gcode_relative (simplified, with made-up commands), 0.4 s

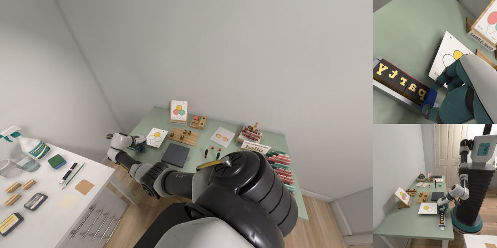R 591 -253 842, 0 0 -100, 34 -94 0, 13, tips 15 28 124, 16 65 125, 7 45 63, -10 42 56, -22 42 51. Base. Head -51 44. Camera 46 -66 1531, 45 -56 -70, -78 -63 0

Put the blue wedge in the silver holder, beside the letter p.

G91 G1 X0.6 Y-0.2 Z-3.8 A0.0 B0.0 C0.0 S0.0
